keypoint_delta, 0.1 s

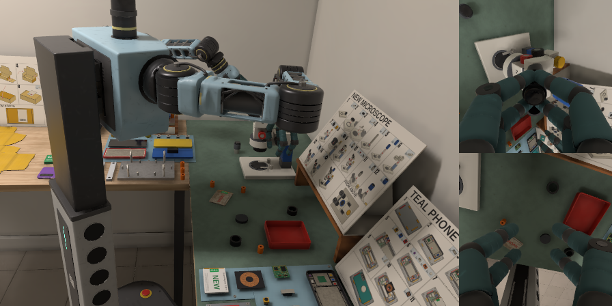R 190 508 1049, -1 100 0, 38 0 -92, 38, tips 19 -27 131, 19 27 131, -19 27 131, -19 -27 131. L 88 450 1324, 66 75 1, 75 -66 -1, 0, tips 19 5 130, 19 -7 131, -19 -9 130, -19 5 130. Base. Camera 1530, 3 46 89, 100 -7 0

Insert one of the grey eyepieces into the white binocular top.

R500500500502500496498500504m500500500 L505505500503497499496503499t499493497i500512495m500510496r500490494
